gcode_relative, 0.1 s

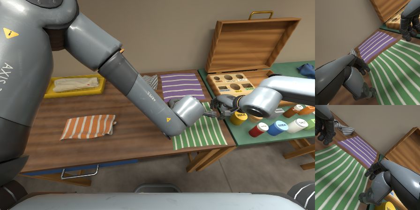R 457 -286 937, 0 -1 -100, 99 12 0, 50, tips 17 13 123, 27 80 125, 6 80 124, -16 80 121. L 434 -96 939, 1 0 -100, -99 -11 -1, 50, tips 17 -13 124, 27 -80 125, 6 -80 125, -16 -80 121. Base. Head 0 52. Camera 125 -1 1416, 62 0 -79, 0 -100 0

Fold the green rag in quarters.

T1 G91 G1 X0.0 Y-0.4 Z-0.5
T2 G91 G1 X0.2 Y-1.8 Z-0.5 A0.0 B0.0 C0.0 S50.4
